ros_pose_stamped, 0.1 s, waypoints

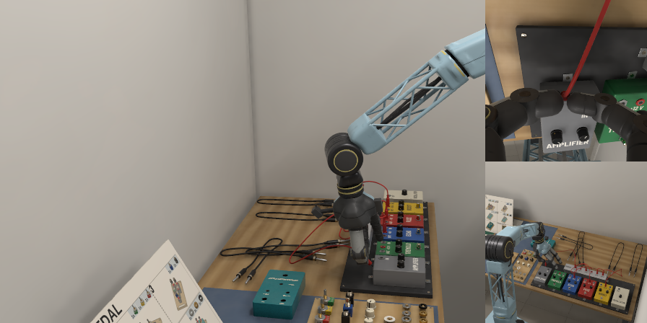R 569 119 76, -13 -18 -97, 16 -97 16, 3, tips 0 -15 158, 30 95 177, 0 11 160, -30 94 176. Base. Camera 241 1500 722, 41 -87 -27, -91 -41 -5
pose: {position: {x: 0.5693, y: 0.1192, z: 0.0758}, orientation: {x: 0.991, y: 0.074, z: -0.074, w: 0.085}}
gripper: {position: 0.0026}
thumb: {thumb_x: 0.0000, thumb_y: -0.0150, thumb_z: 0.1582}
index: {index_x: 0.0303, index_y: 0.0946, index_z: 0.1766}
middle: {middle_x: 0.0000, middle_y: 0.0109, middle_z: 0.1601}
ring: {ring_x: -0.0303, ring_y: 0.0944, ring_z: 0.1762}
base: {forward: 0.0000, left: 0.0000, turn_left: 0.000}

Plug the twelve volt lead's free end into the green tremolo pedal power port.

pose: {position: {x: 0.5693, y: 0.1182, z: 0.0746}, orientation: {x: 0.979, y: 0.066, z: -0.169, w: 0.093}}
gripper: {position: 0.0000}
thumb: {thumb_x: 0.0000, thumb_y: -0.0115, thumb_z: 0.1562}
index: {index_x: 0.0303, index_y: 0.0945, index_z: 0.1766}
middle: {middle_x: 0.0000, middle_y: 0.0054, middle_z: 0.1571}
ring: {ring_x: -0.0303, ring_y: 0.0943, ring_z: 0.1762}
base: {forward: 0.0001, left: 0.0000, turn_left: 0.000}
